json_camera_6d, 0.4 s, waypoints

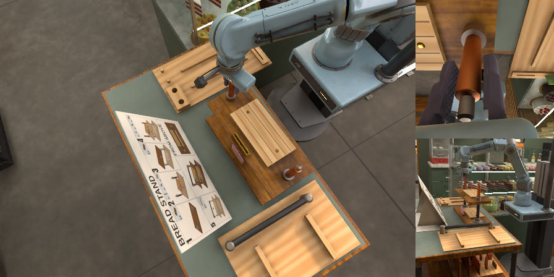R 62 -166 695, 5 31 95, -70 -67 25, 29. Base. Camera 853, -5 -32 -95
{"arm": {"position": [0.062, -0.166, 0.695], "rotation": [-0.712, 0.678, -0.184, -0.700, -0.667, 0.255], "gripper": 0.029}, "base": [0.000, 0.000, 0.000]}

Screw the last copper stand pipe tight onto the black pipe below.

{"arm": {"position": [0.058, -0.156, 0.691], "rotation": [0.087, 0.944, -0.318, -0.995, 0.099, 0.022], "gripper": 0.029}, "base": [0.000, 0.000, 0.000]}
